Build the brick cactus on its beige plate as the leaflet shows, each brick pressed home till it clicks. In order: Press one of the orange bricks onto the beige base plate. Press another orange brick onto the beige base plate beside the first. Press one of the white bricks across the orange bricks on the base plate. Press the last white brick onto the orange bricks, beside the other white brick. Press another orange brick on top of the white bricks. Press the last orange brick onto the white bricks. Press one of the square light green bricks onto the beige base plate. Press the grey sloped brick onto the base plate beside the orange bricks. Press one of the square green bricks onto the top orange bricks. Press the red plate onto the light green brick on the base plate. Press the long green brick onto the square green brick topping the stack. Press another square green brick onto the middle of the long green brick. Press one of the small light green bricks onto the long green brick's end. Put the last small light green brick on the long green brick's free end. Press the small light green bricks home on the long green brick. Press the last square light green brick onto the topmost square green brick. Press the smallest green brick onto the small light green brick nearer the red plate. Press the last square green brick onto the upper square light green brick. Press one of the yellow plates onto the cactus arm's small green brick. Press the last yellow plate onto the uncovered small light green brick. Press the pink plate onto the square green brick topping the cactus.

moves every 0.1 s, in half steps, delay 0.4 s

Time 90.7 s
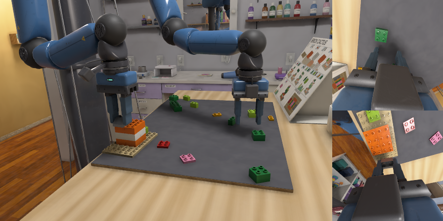C517 R467556413500600500591500459030e404511454 L562569432500600501401499513049e516497489

hold
hold
hold
hold
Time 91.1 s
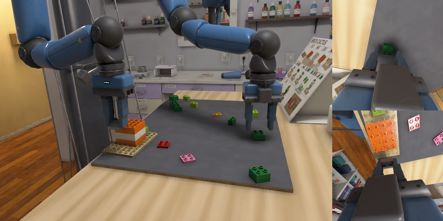C517 R466557412500600500592500461030e403511454 L564570425499600500401499512049e519494484

L505508495
R502502498 L505508493
hold
hold
